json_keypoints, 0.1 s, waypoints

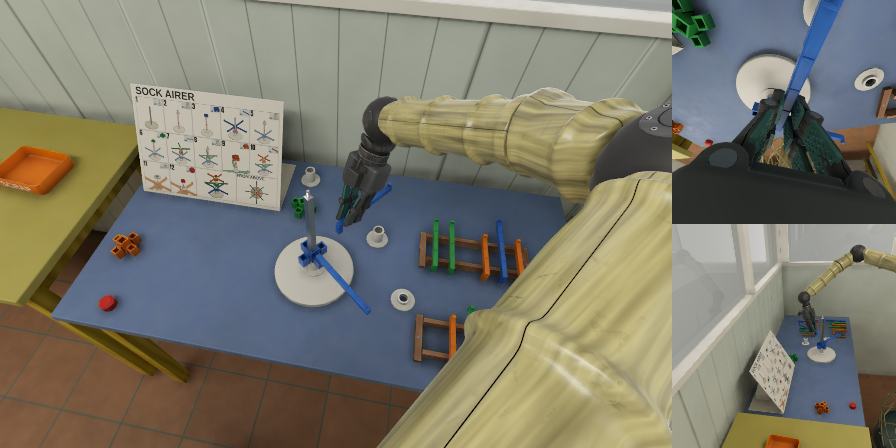R 768 -213 910, -30 19 -93, -55 -83 1, 11. Camera 273 -302 1552, 58 14 -80, 25 -97 1
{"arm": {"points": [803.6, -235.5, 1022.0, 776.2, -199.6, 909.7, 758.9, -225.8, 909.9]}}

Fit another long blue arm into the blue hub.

{"arm": {"points": [795.4, -222.7, 1014.6, 765.9, -190.4, 902.5, 754.4, -206.8, 902.6]}}
